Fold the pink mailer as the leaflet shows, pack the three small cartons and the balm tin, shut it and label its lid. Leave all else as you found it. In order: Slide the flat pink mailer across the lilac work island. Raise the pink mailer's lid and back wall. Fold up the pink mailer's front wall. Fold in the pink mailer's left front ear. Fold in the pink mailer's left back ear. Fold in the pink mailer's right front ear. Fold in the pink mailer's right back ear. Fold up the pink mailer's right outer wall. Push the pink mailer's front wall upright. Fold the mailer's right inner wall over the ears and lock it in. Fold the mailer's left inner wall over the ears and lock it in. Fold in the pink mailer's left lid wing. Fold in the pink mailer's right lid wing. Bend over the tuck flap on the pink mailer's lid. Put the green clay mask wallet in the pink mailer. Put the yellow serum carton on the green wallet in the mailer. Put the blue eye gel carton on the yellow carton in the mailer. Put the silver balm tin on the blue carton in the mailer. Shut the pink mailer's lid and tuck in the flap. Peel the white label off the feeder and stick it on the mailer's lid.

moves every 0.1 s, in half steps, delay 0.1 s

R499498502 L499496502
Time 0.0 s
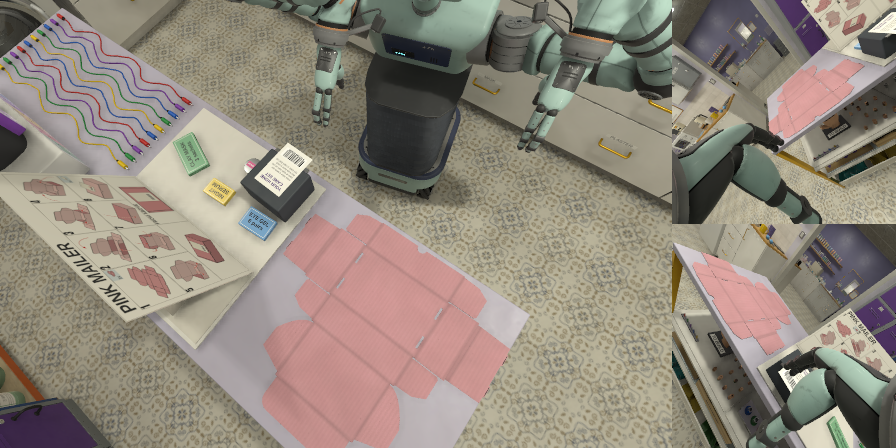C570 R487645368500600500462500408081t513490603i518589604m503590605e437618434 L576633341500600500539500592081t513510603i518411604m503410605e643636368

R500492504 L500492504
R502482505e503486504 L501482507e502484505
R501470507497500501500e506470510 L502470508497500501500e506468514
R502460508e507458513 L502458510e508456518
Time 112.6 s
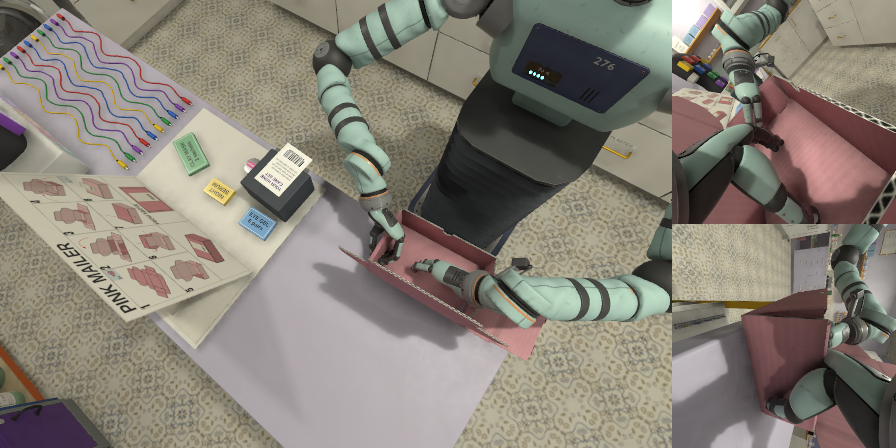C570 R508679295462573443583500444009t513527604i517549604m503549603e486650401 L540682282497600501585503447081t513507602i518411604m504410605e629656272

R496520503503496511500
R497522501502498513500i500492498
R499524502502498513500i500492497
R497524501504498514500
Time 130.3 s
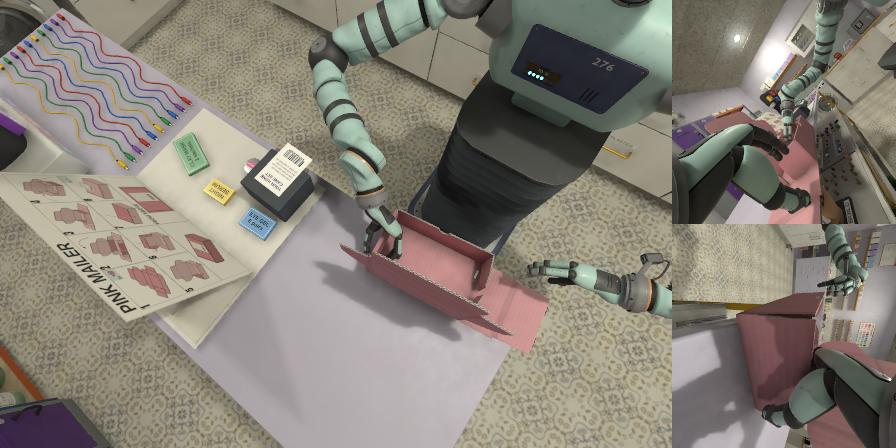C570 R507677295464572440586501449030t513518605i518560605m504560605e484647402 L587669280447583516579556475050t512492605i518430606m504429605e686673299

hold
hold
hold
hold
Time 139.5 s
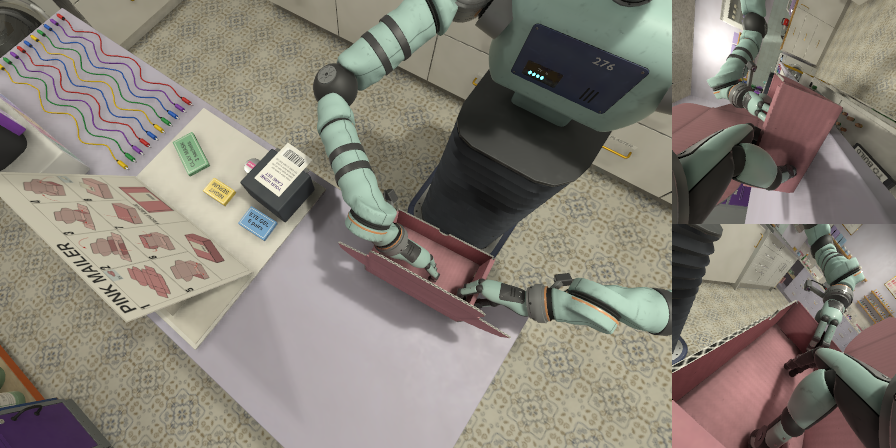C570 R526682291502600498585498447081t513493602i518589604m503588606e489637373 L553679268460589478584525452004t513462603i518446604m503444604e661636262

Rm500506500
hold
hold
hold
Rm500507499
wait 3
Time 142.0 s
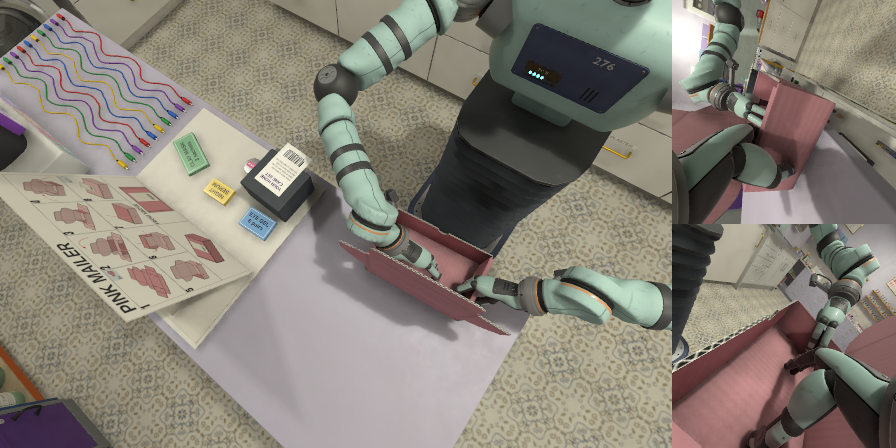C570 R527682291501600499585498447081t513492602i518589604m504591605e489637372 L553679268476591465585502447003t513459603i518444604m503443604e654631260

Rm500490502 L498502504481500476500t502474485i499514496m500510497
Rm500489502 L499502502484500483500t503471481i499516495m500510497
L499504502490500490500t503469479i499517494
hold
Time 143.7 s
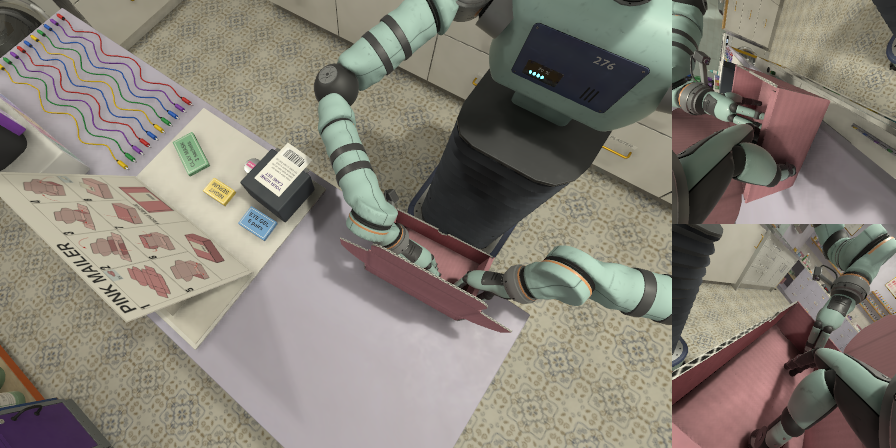C570 R527682291501600498585498447081t513493602i518589604m503589605e489638372 L553678268488588454584485448003t513460603i516444604m503444603e647629259

L504506502482502513500t500477487i501512497m501507498
L504508502480504516500t499480490i501509498m501506499
Rm500492501 L504512502479504518500t498483491i500507498m501505498
Rt502500500 L504514502480504516500t498484493i500506499m501504499
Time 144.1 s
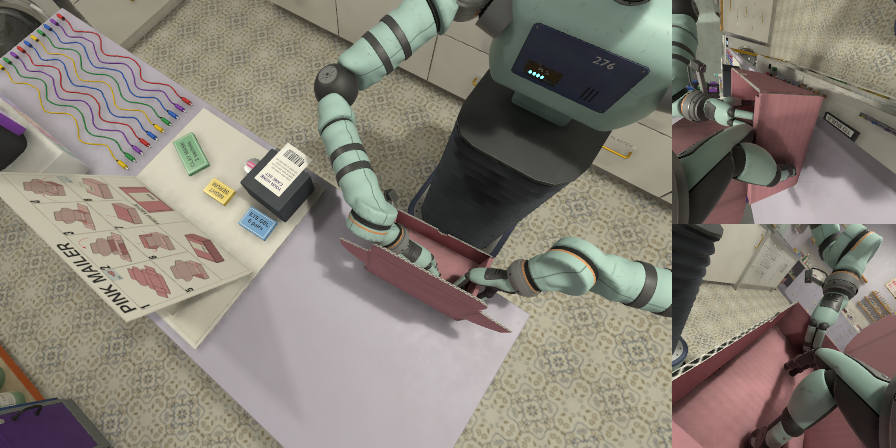C570 R527682291501600498585498447081t513493602i518589604m503589605e489638372 L553679269476578442584488448004t512460603i518443604m503444604e652634260

Rm500493501 L504514502484502514500t499486493i500505499
L504518500488502510500t502484492i500506499m500503499
Rt501501501 L504522497t501488494i500504499m500502499
Lt500496499i500501500m500501500
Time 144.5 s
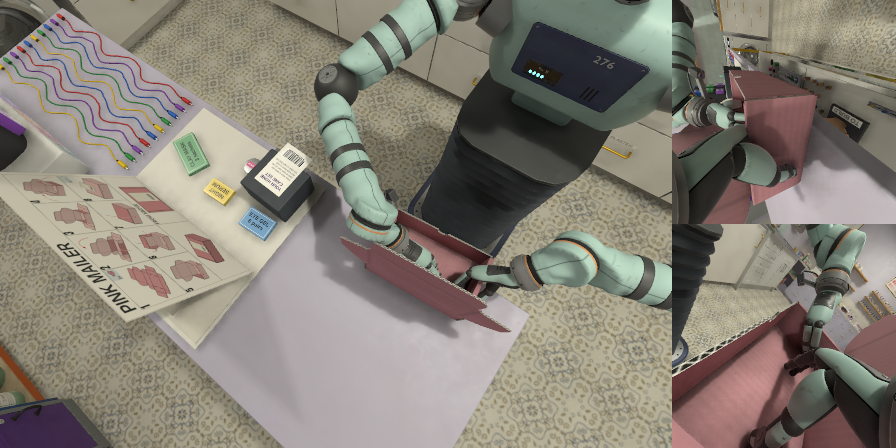C570 R527682291501600499585498447081t514493602i518589604m504589605e490637372 L553679269473574439585489449005t513462604i518444604m504444604e653637261

Lt499500500i500499500m500499500
Lt500501500i500498500m500498500
Lt500501500i500498500m500498500
Rt501500500 Lt500501499i500497500m500497500
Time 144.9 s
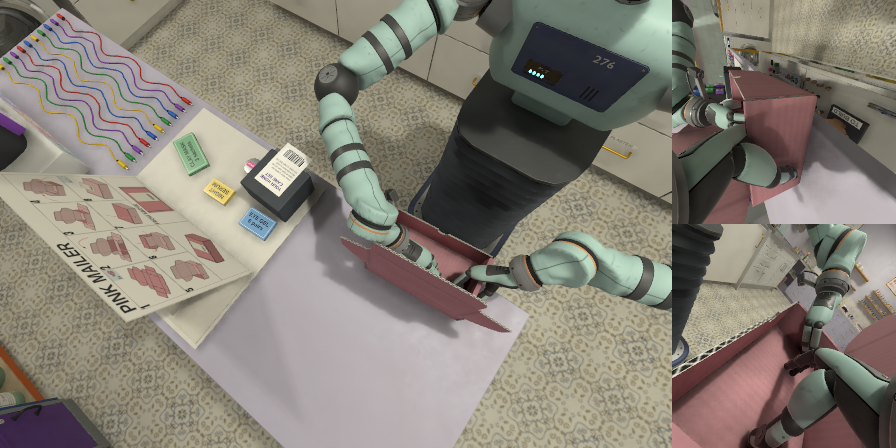C570 R527682291501600499585499447081t514494603i518589604m504589605e490637372 L553679269472574439585489449009t512464604i518442604m504442604e653637261

Rm499493502 Lt500507499i500494500m500494500
L506518497t500519499i500490501m500491500
Lt500519500i500492501m500494501
Rm499493502 Lt500513501i500496501m500498501
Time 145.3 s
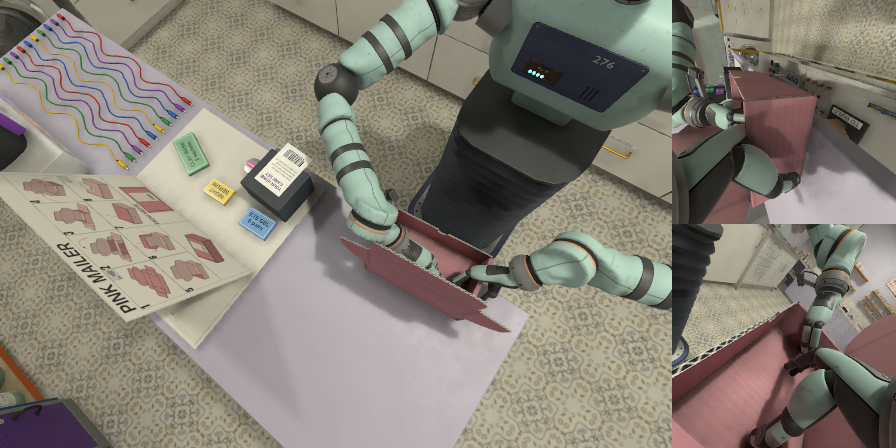C570 R527682291501600499585498447081t514494603i518589604m504589605e490637372 L553679269472574439585490448032t512478604i518433605m504434605e653637261

Lt500505501i500501501m500502501
L506522497494502508500i500503500m500503500
L506526497494502511500i500504500m500504500
L506528497494504511500i500504500
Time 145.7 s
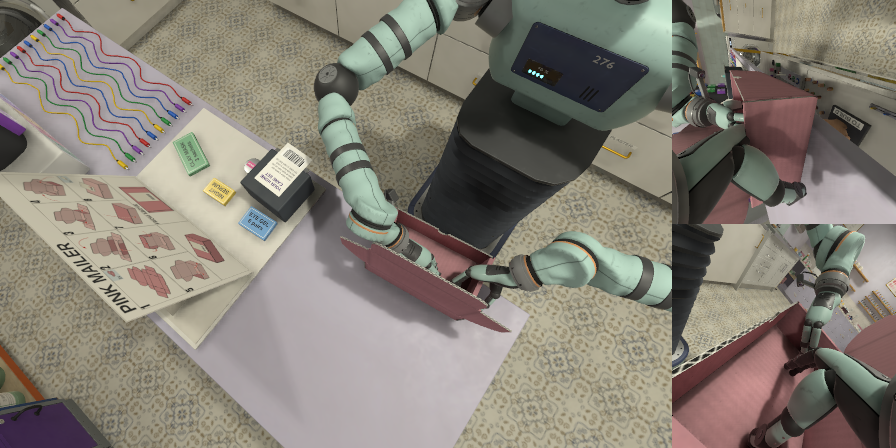C570 R527682291501600499585498447081t513494603i518589604m503590605e490637372 L553679269471575440585492449035t512484605i518435605m504437605e654637262

Rm500493502 L506528494494504511500i500504500
L506528494
Rm500493501
hold
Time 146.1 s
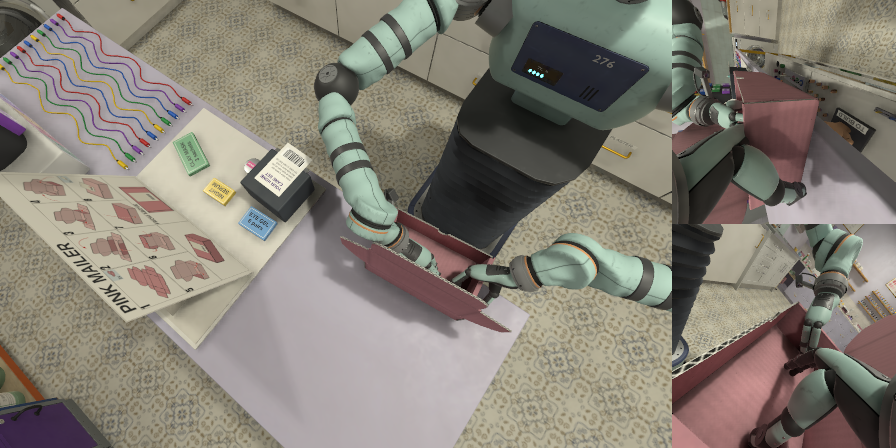C570 R527682291501600499585498447081t513494603i518589604m503590605e490637372 L552680270470576442585495448032t512484605i518439605m504439605e654638262

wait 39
Rm500492502
hold
hold
Rt502499500
hold
hold
hold
hold
hold
hold
hold
hold
hold
Rm500493501 L473506445492502511500
L449488414494502515500i500499500m499499500
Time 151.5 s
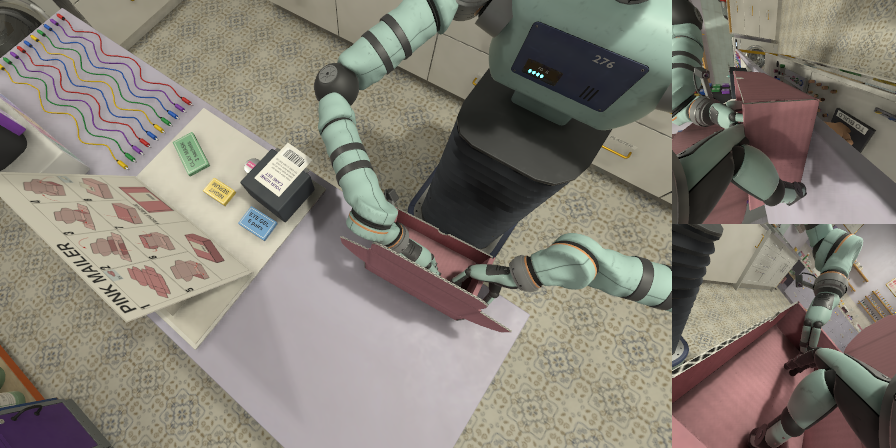C570 R527682291501600499585498447081t514494603i518589604m503590605e490638372 L552680269470576443585495448032t512484605i518439605m504439605e653637261

Rm501493501 L490474481504502509500
L545460569515502497500
L551446579528502486500
Rm501496502 L528438545536500479500
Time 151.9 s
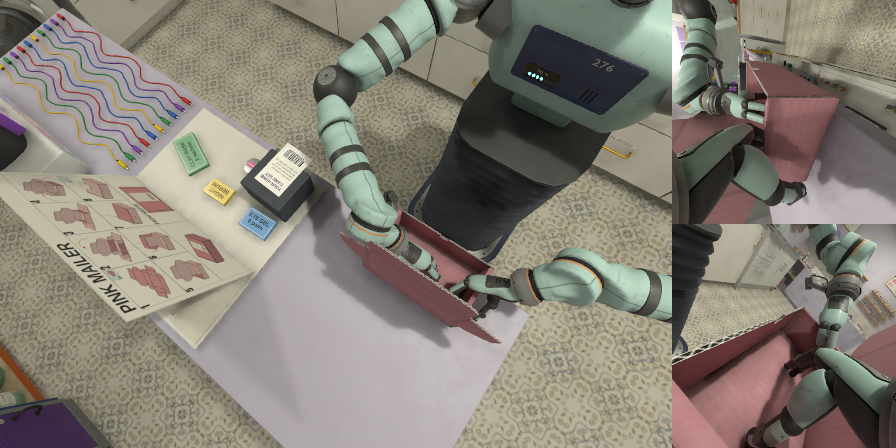C570 R527682290501600499585498447081t516493603i518589604m503588605e489637372 L553673270469581450585500447033t512483605i518438605m503438605e655629259

Rm503496502 L508460518525500484500
L500486504510500494500
Rm503496501
Rm503496501
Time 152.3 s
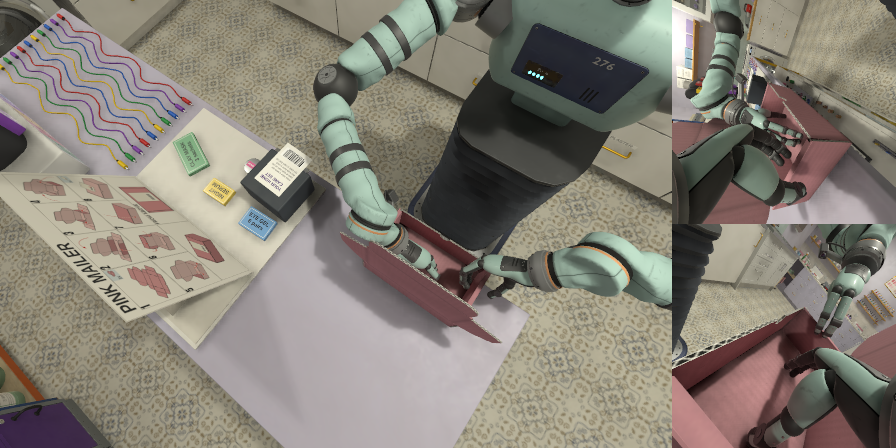C570 R527682291501600498585498447081t515494603i518589604m503588605e489637372 L555666274477590462585500448033t512483605i518438605m503438605e654622258

Rt499500499m503497501
hold
Rt499500500 L499500502
Rm503497501 L497500501
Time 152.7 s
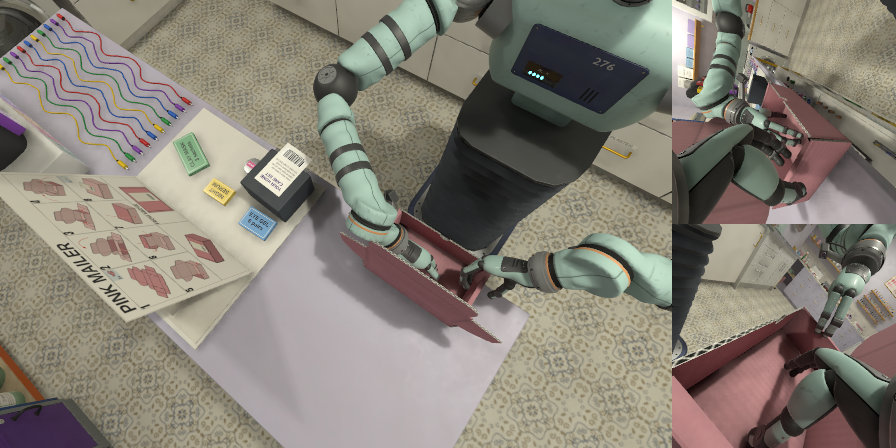C570 R526682291501600498585498447081t515493602i518589604m503589605e489637372 L555666274477590462585500448033t512483605i518438605m503438605e654622258

hold
Rt499500500m503498502
hold
hold
